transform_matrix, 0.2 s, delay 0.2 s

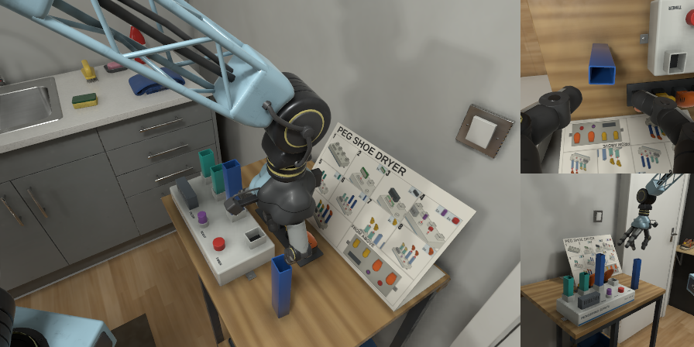R 354 -410 268, 5 3 -100, 84 54 6, 53, tips 0 -39 176, 30 125 157, 0 37 178, -30 124 157. Base. Camera -33 -448 753, 75 15 -64, 17 -99 -3
matrix: -0.540 0.840 0.048 0.354 0.841 0.539 0.032 -0.410 0.001 0.058 -0.998 0.268; gripper: 0.053; thumb: 0.000 -0.039 0.176; index: 0.030 0.125 0.157; middle: 0.000 0.037 0.178; ring: -0.030 0.124 0.157
base: 0.000 0.000 0.000

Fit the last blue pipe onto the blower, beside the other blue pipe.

matrix: -0.541 0.840 0.043 0.347 0.841 0.540 0.028 -0.416 0.001 0.051 -0.999 0.261
